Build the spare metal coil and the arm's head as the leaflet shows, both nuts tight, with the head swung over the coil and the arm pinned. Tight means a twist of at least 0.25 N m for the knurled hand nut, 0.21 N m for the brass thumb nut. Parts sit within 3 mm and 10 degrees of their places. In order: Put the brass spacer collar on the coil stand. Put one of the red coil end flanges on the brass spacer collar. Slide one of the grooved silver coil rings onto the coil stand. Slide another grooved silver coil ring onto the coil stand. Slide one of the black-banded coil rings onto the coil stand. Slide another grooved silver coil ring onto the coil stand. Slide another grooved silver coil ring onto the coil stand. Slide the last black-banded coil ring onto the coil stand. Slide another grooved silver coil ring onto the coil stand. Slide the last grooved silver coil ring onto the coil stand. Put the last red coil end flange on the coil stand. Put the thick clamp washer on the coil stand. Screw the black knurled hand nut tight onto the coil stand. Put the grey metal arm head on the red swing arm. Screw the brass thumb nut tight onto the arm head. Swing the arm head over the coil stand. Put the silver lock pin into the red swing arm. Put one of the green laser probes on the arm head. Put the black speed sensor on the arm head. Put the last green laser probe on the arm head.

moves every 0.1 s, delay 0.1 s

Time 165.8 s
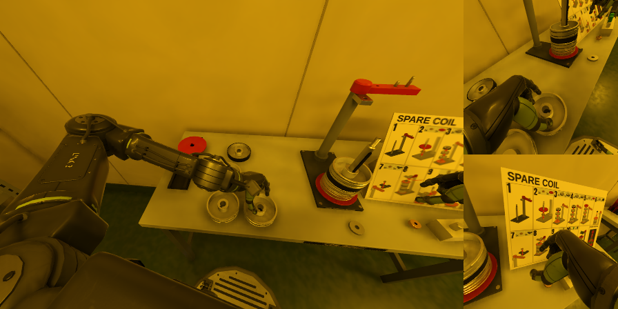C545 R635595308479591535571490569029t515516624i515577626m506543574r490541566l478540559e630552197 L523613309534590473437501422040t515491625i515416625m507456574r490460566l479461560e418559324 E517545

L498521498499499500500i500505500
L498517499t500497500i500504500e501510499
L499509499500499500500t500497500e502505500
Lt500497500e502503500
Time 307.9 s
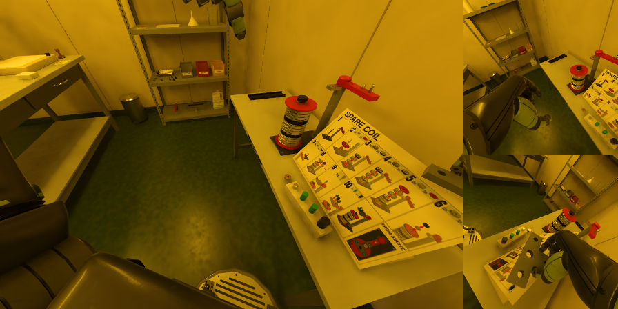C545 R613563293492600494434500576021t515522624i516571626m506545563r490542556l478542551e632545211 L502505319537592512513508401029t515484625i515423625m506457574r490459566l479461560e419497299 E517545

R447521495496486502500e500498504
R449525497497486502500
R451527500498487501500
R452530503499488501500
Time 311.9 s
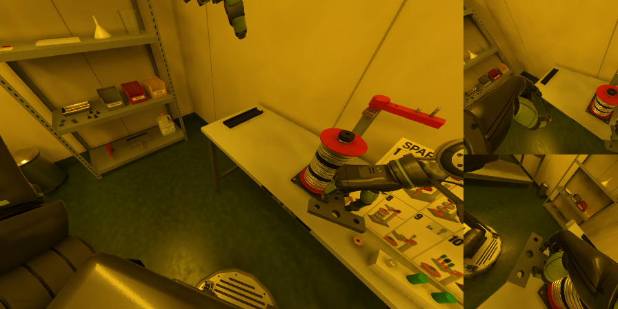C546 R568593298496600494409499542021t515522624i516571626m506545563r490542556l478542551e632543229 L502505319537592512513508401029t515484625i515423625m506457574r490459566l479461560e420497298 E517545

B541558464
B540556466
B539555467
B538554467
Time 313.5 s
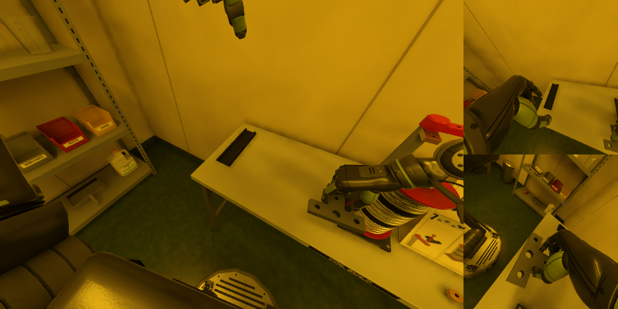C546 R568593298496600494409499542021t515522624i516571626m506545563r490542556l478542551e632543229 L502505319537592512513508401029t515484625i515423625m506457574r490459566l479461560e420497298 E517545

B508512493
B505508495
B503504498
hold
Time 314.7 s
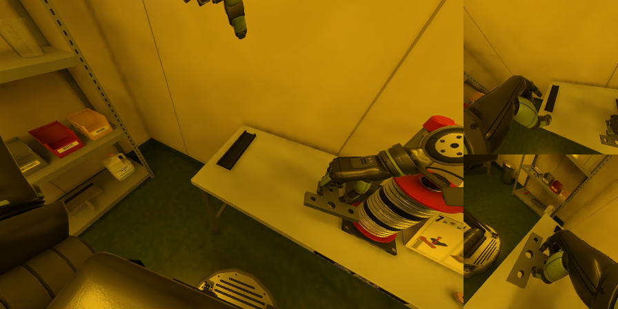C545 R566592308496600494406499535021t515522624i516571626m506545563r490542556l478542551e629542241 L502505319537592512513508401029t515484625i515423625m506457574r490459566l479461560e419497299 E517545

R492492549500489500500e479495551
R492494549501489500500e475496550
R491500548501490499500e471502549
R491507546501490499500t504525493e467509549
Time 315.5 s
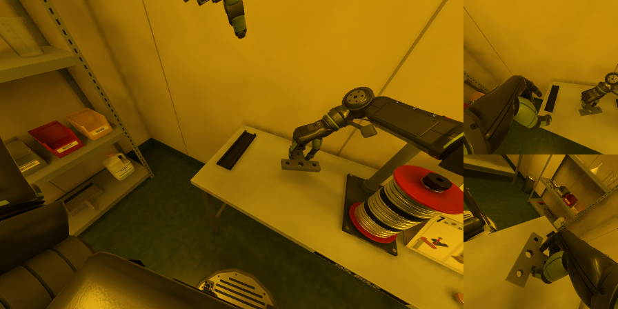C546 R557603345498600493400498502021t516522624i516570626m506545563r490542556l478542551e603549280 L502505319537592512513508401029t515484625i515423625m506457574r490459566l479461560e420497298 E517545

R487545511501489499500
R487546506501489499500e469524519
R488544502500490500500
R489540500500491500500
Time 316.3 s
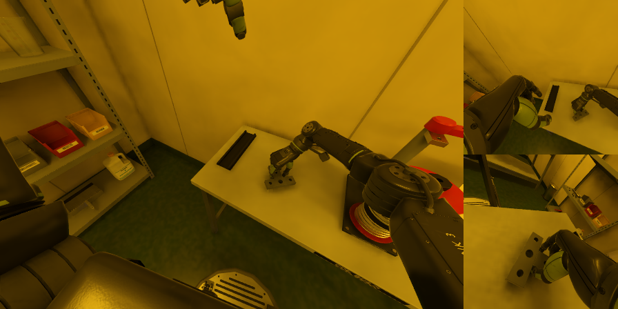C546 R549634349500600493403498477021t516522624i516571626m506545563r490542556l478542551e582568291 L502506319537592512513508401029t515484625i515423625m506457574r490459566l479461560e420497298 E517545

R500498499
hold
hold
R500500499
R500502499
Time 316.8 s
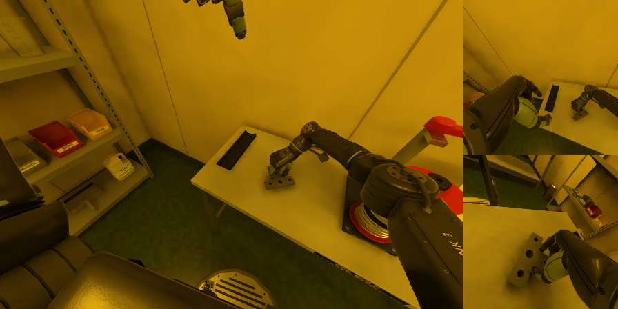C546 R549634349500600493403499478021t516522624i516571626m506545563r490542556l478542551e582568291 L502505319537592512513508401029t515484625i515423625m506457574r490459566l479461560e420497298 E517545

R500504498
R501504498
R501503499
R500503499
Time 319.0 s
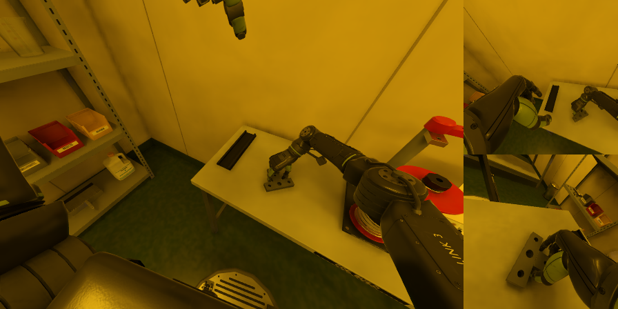C546 R549638349500600493403499478032t515514624i516579626m506544568r490540560l478540554e580571291 L502506319537592512513508401029t515484625i515423625m506457574r490459566l479461560e420497298 E517545

Rt500501500m500499505r500500502
Rm500499504r500500502l501500504
R500498499r500500502l500500502
R500496499r500500502
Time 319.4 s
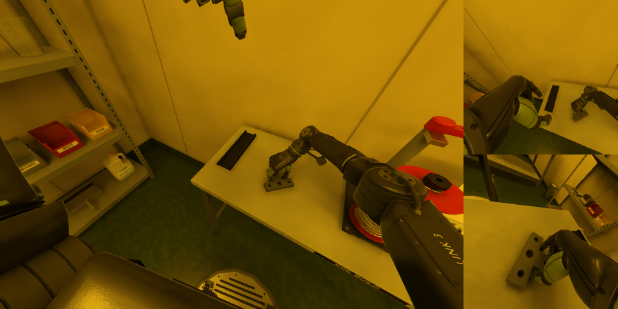C546 R549638349500600493403499478031t515515624i515578625m506543573r490541563l479539558e580571291 L502506319537592512513508401029t515484625i515423625m506457574r490459566l479461560e420497298 E517545

R500488498500501500500r500500502l500500501
R501482498500504500500r500500502
R501486499500510500500
R501493499500515501500
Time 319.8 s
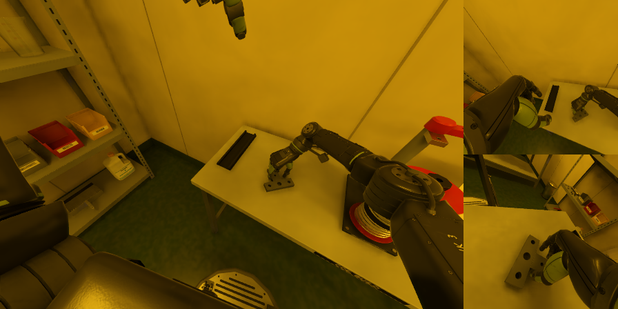C546 R549633349500600493401499485031t515515624i515578625m506543574r490541566l478539560e586568289 L502505319537592512513508401029t515484625i515423625m506457574r490459566l479461560e420497298 E517545

R501496499501517501500
R501497499501518500500e524494488
R500498498500518500500
R500498498500518500500
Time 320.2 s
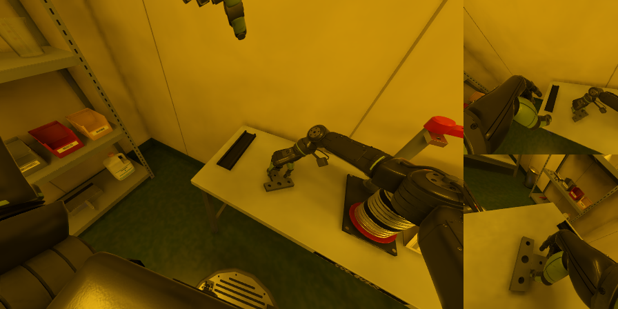C546 R549632349498600494401499512031t515515624i515578625m506543574r490541566l478539560e596566284 L502506319537592512513508401029t515484625i515423625m506457574r490459566l479461560e419497298 E517545

R500498498501518500500
R500497499501518500500
R500498499501518500500e513490492
R500498499500518500500
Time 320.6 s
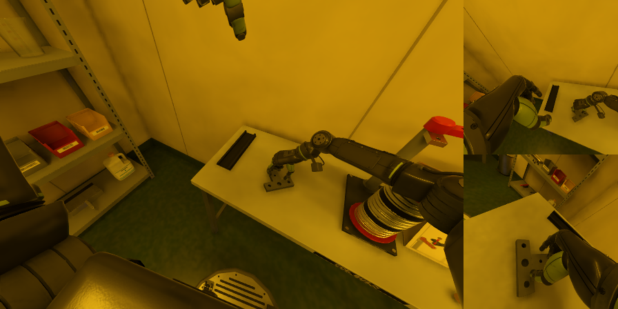C546 R549632349497600495407499536031t515515624i515578625m506543574r490541566l478539560e602564280 L502506319537592512513508401029t515484625i515423625m506457574r490459566l479461560e419497298 E517545

R500499499500518500500
R500499499501518500500
R500498499501518500500
R500498499500518500500e502478500
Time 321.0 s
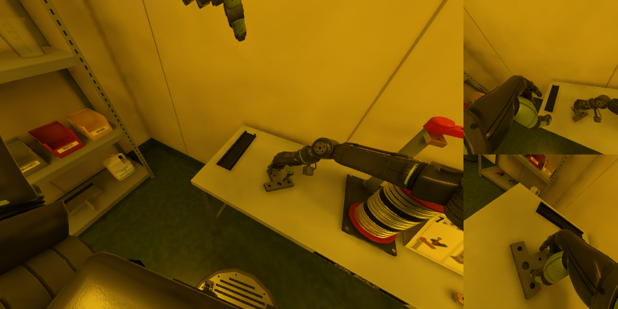C546 R549632350496600497422499563031t515515624i515578625m506543574r490541566l478539560e607557277 L502506319537592512513508401029t515484625i515423625m506457574r490459566l479461560e419497298 E517545

R500498499500518500500
R499498499500518499500
R499499498500519499500e488469507
R500499498500518500500e486472507
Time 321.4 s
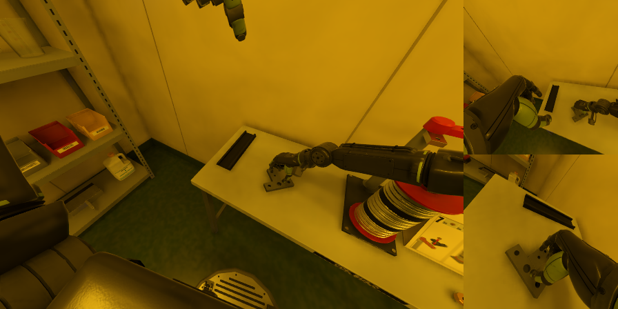C546 R549632350496600499442499582031t515515624i515578625m506543574r490541566l478539560e604544279 L502506319537592512513508401029t515484625i515423625m506457574r490459566l479461560e419497298 E517545

R500499498500517500500e487480506
R499498498499517500500
R499499499499517500500e505509498
R500499500500517500500e511522496
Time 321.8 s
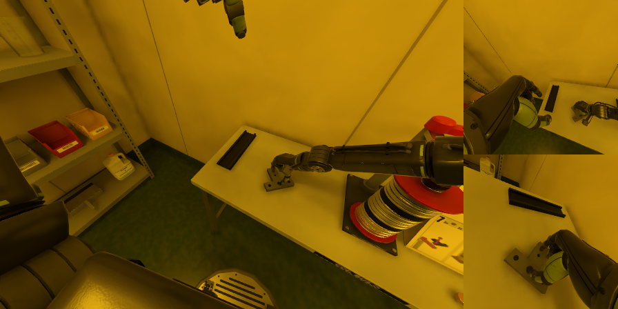C546 R549631349496600499465500594031t515515624i515578625m506543574r490541566l478539560e602540280 L502505319537592512513508401029t515484625i515423625m506457574r490459566l479461560e420497298 E517545

R501499500501512499500
R500498500501505499500
R500499499500501500500
R499499499
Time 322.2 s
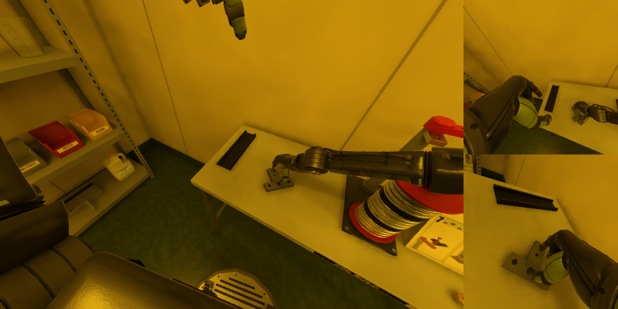C546 R549631350496600500475499597031t515515624i515578625m506543574r490541566l478539560e604545279 L502506319537592512513508401029t515484625i515423625m506457574r490459566l479461560e420497298 E517545

R500499499
hold
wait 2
R501499499
hold
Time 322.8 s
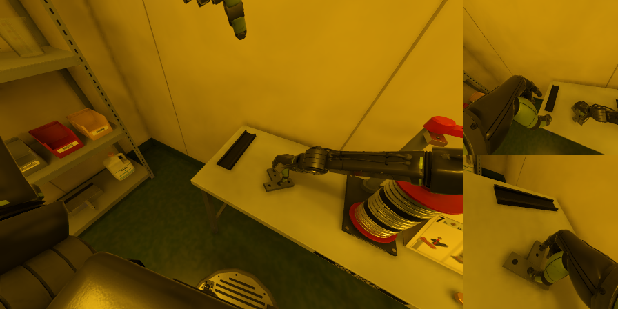C546 R549631349496600500475499597031t515515624i515578625m506543574r490541566l478539560e604545279 L502506319537592512513508401029t515484625i515423625m506457574r490459566l479461560e420497298 E517545

hold
R500500499500508500500
R500500499500516499500
R500499499500518499500
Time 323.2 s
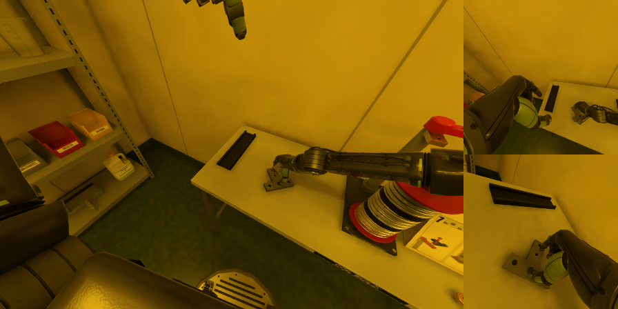C546 R549631349497600500487499599031t515515624i515578625m506543574r490541566l478539560e604547279 L502506319537592512513508401029t515484625i515423625m506457574r490459566l479461560e420497298 E517545

R499498499500518500500
R499498499500518500500
R500499499500518499500e491501507
R500499499500518499500
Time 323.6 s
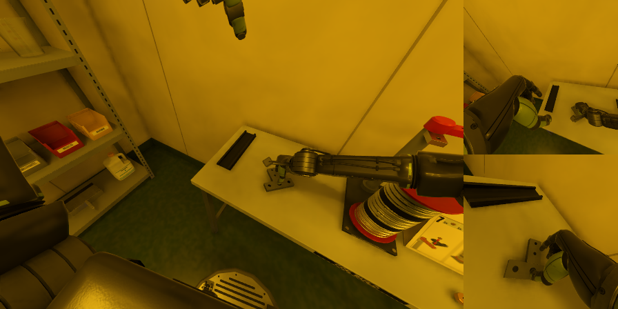C546 R549631349497600501515499599031t515515624i515578625m506543574r490541566l478539560e602549281 L502506319537592512513508401029t515484625i515423625m506457574r490459566l479461560e420497298 E517545

R499499499500518499500
R500500499500518499500
R500499499500518499500
R500499500499518499500
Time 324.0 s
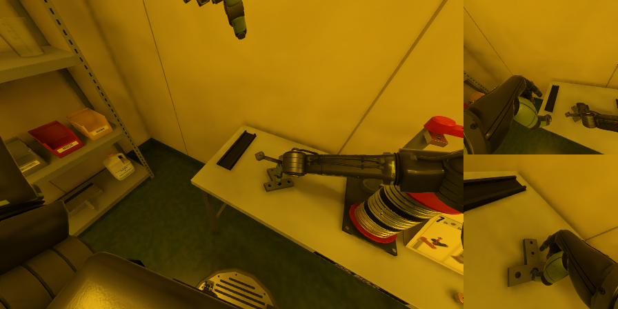C546 R549631349498600502542499591031t515515624i515578625m506543574r490541566l478539560e597550285 L502505319537592512513508401029t515484625i515423625m506457574r490459566l479461560e420497298 E517545

R500499500499518499500e485500509
R499499499500518500500
R500499499500518499500
R500499499499518499500
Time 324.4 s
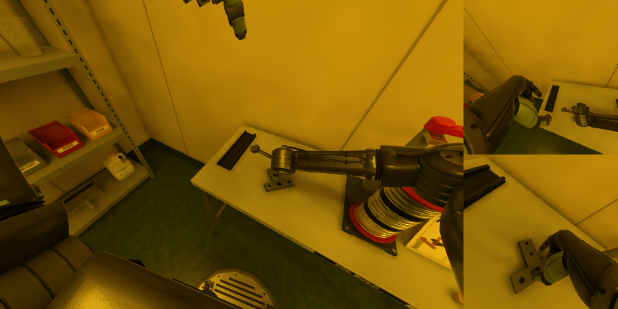C546 R549631349499600502563499578031t515515624i515578625m506543574r490541566l478539560e592551287 L502506319537592512513508401029t515484625i515423625m506457574r490459566l479461560e420497298 E517545

R500499500500518500500
R500499500500518500500
R501499499499518499500
R500499499499517499500e485503506
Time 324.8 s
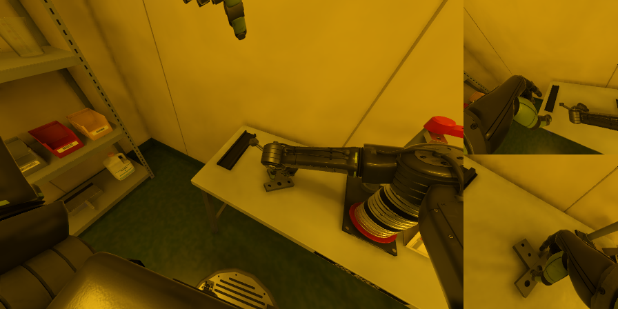C546 R549631349500600501584500555031t515515624i515578625m506543574r490541566l478539560e585555291 L502506319537592512513508401029t515484625i515423625m506457574r490459566l479461560e420497298 E517545

R500499500500517500500
R500499500500518500500
R500499499500517500500
R501499499500512499500
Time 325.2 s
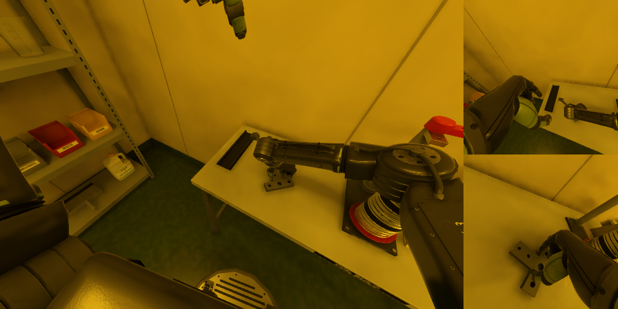C546 R549631350500600500595500531031t515515624i515578625m506543574r490541566l478539560e579557293 L502505319537592512513508401029t515484625i515423625m506457574r490459566l479461560e420497298 E517545

R501499499500508500500
R500499499500504500500
hold
hold
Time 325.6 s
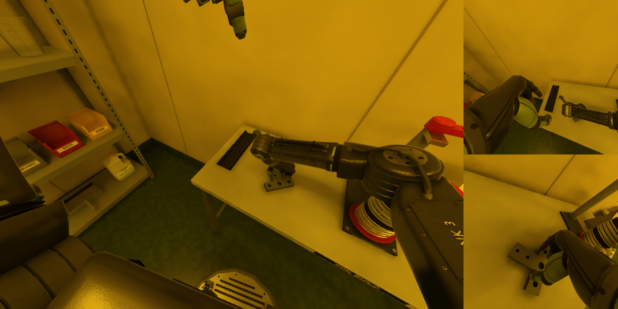C546 R549631350501600500597499523031t515515624i515578625m506543574r490541566l478539560e577558294 L502505319537592512513508401029t515484625i515423625m506457574r490459566l479461560e420497298 E517545

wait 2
R501506501500501501500
R501513503500502501500
R501515502
R501512499e497505500
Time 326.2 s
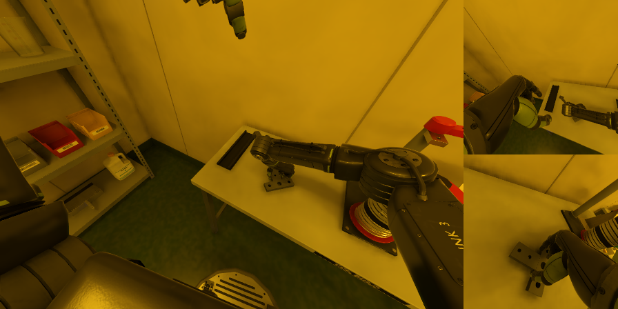C546 R549635351500600500598500522031t515515624i515578625m506543574r490541566l478539560e575561294 L502505319537592512513508401029t515484625i515423625m506457574r490459566l479461560e420497298 E517545

R501507495
R502502493
R502500494
hold
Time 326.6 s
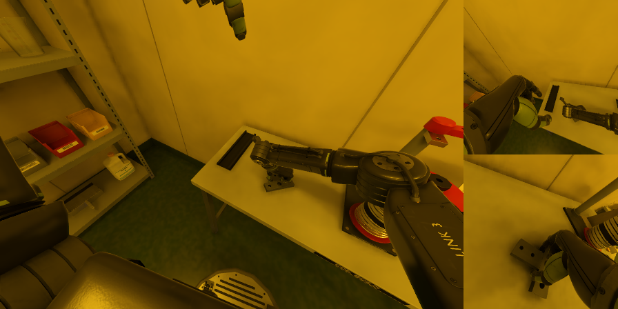C546 R550638349500600500598500522031t516515624i515578625m506543574r490541566l478539560e576562294 L502506319537592512513508401029t515484625i515423625m506457574r490459566l479461560e420497298 E517545

hold
Rt499505500i500495500
hold
Rt499505500i500495500
Rt499504500i500495500
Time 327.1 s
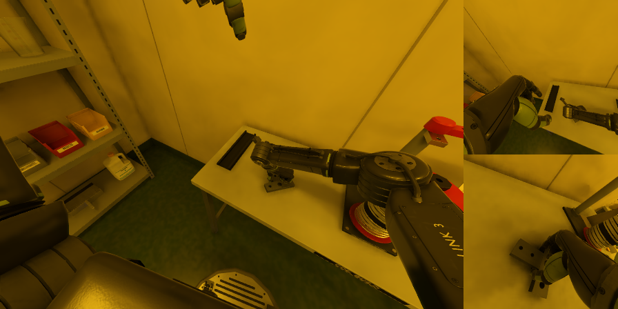C546 R550638349500600500598500522025t516519625i515574626m506543574r490541566l478539560e576562294 L502506319537592512513508401029t515484625i515423625m506457574r490459566l479461560e420497298 E517545

Rt500504500i500495500
Rt500499500i500494500
Rt500511498i501489498m500500499r500500499l500500499
Rt501521495i503479494m500500497r500500497l501500497
Rt501525494i503478493
Rt501519495i502484495m500500497r500500497
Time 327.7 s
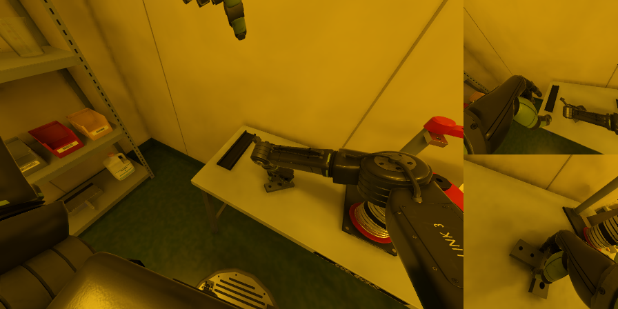C546 R550638349500600500598500522021t516521624i516570625m506543571r490541563l479539557e576562294 L502506319537592512513508401029t515484625i515423625m506457574r490459566l479461560e420497298 E517545

Rt501518496m500500497r500500497l501501497
Rm500500497
Rm500500497r500500497
Rm500500497r500501497l500500498
hold
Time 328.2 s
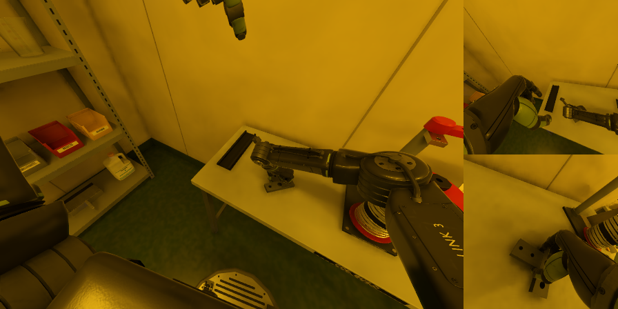C546 R550638349500600500598500522021t516521624i515570625m506543568r490541560l479540555e576562294 L502506319537592512513508401029t515484625i515423625m506457574r490459566l479461560e420497298 E517545

Rt501516496i502484496m500500497r500501497l500500498
Rt501515497i502486497l500501498
Rt501514497i502487497m500501498r500501498
Rt500513497m500501498
Ri501488497r500501499l500501499
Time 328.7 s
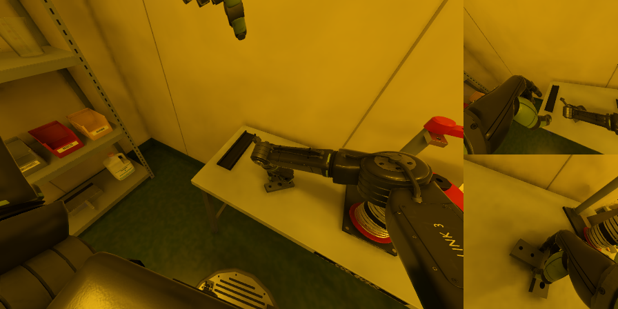C546 R550638349500600500598500522022t516521624i516571625m506544564r490542556l478541552e576562294 L502506319537592512513508401029t515484625i515423625m506457574r490459566l479461560e420497298 E517545

Rt501512498m500501499
hold
Rt501512498i501489498
hold
R500497499
R500486499t501511498
R500472499500498500500
R501458500500494500500t501514497i502486496
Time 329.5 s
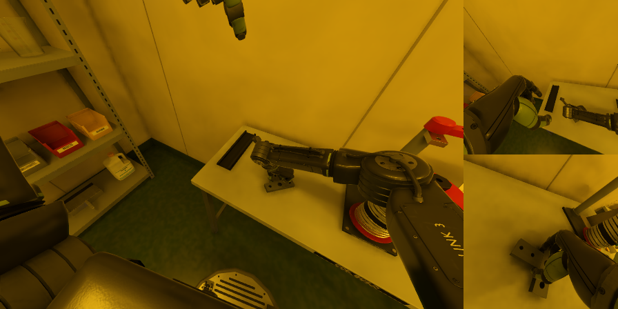C546 R550635349500600500598500522022t516521624i515571625m506545563r490543556l478542551e578559293 L502506319537592512513508401029t515484625i515423625m506457574r490459566l479461560e420497298 E517545

R501449499500491500500t501516497i502484496e513468496
R500445499500490500500t501519496i502481495e513465494
R500446499500489500500t501522495i502479494e511466493
R501448499500489500500t501524494i503477493e510469492
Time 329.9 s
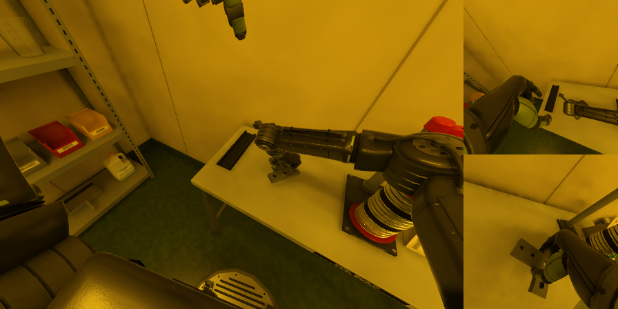C546 R550616349500600500594500533022t516521624i515570625m506545563r490543556l478542551e582548292 L502506319537592512513508401029t515484625i515423625m506457574r490459566l479461560e420497298 E517545

R500451499500490500500t502525493i504476492e509472491
R500462499500492500500
R501475499500495500500
R500487499
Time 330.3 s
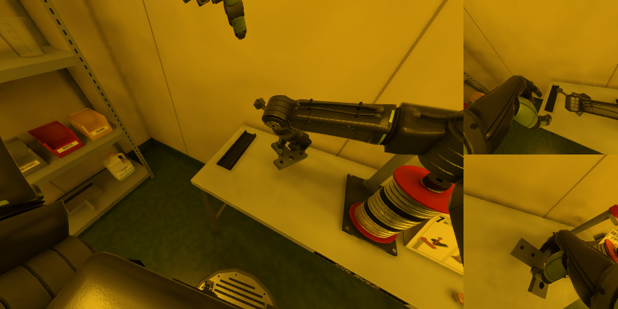C546 R550595349500600500588500548021t516521624i514570625m506545563r490543556l478542551e587535288 L502505319537592512513508401029t515484625i515423625m506457574r490459566l479461560e420497298 E517545

hold
hold
hold
B502497495
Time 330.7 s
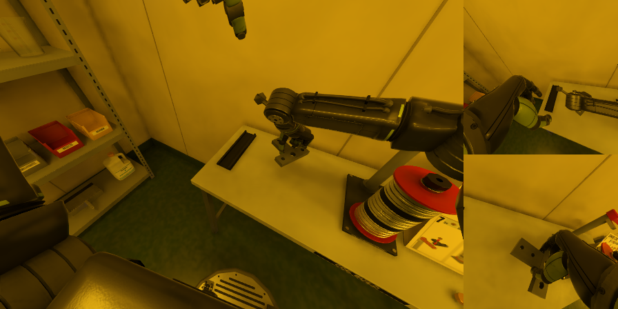C546 R550593349500600500587500549021t516521624i514570625m506545563r490543556l478542551e587534288 L502506319537592512513508401029t515484625i515423625m506457574r490459566l479461560e420497298 E517545

B509490482
B517481464
B523473450
B526469443
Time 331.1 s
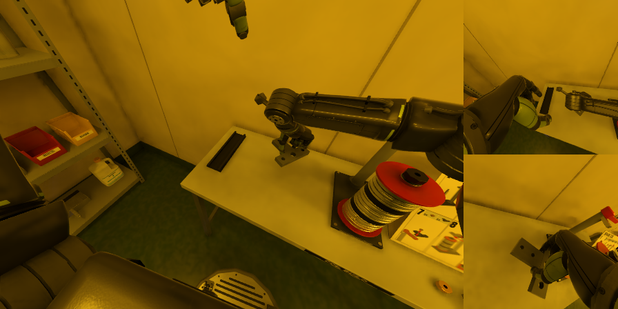C546 R551593349501600500587499548021t516521624i514570625m506545563r490543556l478542551e589535288 L503505319537592512513508401029t515484625i515423625m506457574r490459566l479461560e422496299 E517545

Rt500525493 B525469445
B520475456
B513485472
hold
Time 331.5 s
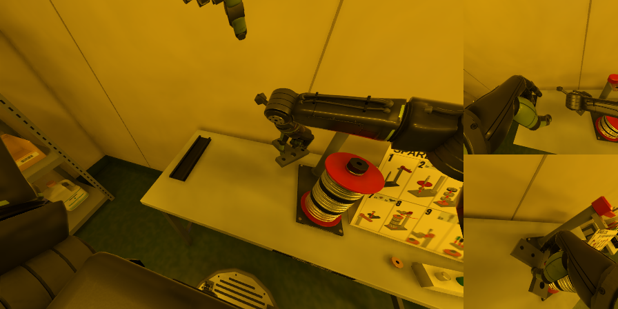C546 R549594348499600500587501549021t514522624i514570625m506545563r490543556l478542551e584534287 L501506318536592512513508401029t515484625i515423625m506457574r490459566l479461560e417497297 E517545

R494496498500499499500
hold
hold
R505500501
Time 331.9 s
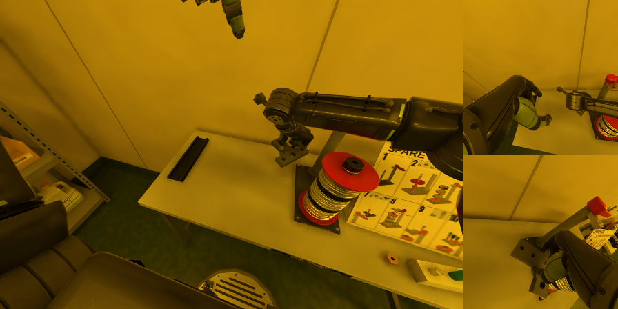C546 R550593349501600500587500549021t514522624i514570625m506545563r490543556l478542551e588534288 L502505319537592512513508401029t515484625i515423625m506457574r490459566l479461560e421497298 E517545

hold
hold
hold
hold
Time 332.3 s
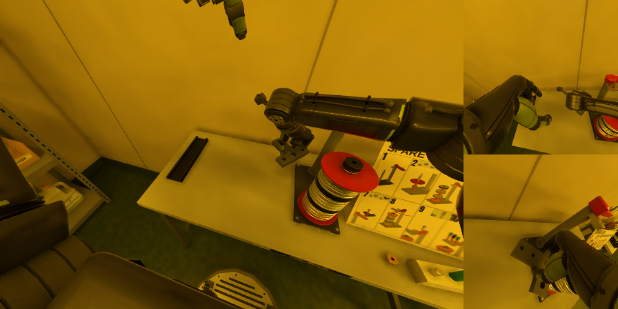C546 R550593349500600500587500549021t514522624i514570625m506545563r490543556l478542551e587534288 L502506319537592512513508401029t515484625i515423625m506457574r490459566l479461560e420497298 E517545

hold
R502486495500498500500
R504473490500495500500
R506461485500493500500
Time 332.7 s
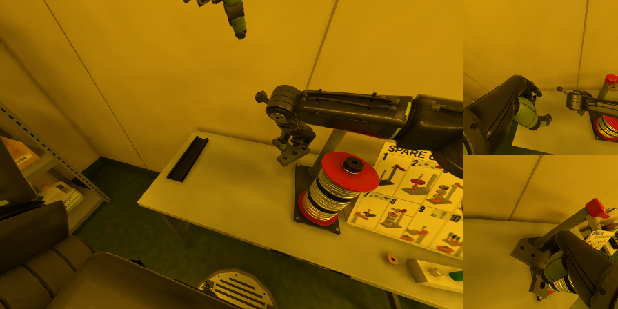C546 R550588347500600500585500552021t514522624i514570625m506545563r490543556l478542551e589531285 L502506319537592512513508401029t515484625i515423625m506457574r490459566l479461560e420497298 E517545

R509455482500492500500
R513452483500491500500e519476478
R518452485500491500500e520478476
R525456487500491500500e523483474
